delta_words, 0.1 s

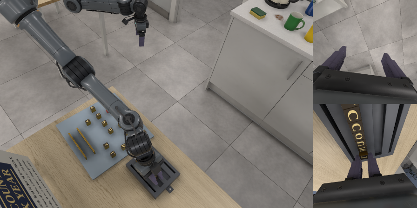R 67 878 290, 35 90 -25, 72 -9 69, 19. L -34 858 1102, 0 100 0, -23 0 97, 94. Base. Camera 932, 6 80 59, 100 -7 0

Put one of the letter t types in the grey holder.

R left 2 down 3 tipnear 1 tipleft 1 close 8 L right 0 B500500500
